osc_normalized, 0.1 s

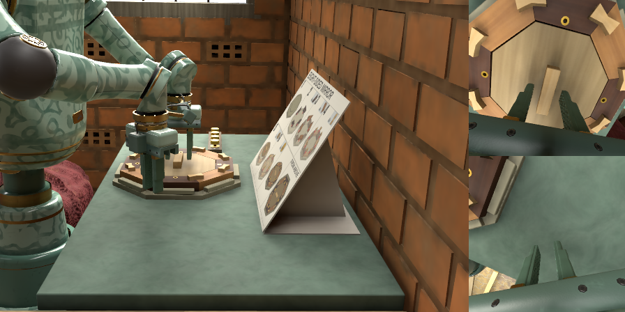R 380 -203 894, 0 1 -100, 79 -61 0, 23. L 380 53 881, 0 0 -100, -99 -14 0, 42. Base. Camera 650 -1239 1284, -10 95 -29, 99 11 2

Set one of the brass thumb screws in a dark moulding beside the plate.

[0.000, 0.000, 0.000, 0.000, 0.000, 0.000, 0.59, 0.015, 0.039, 0.031, 0.000, -0.002, 0.064, 0.24, 0.000, 0.000, 0.000]
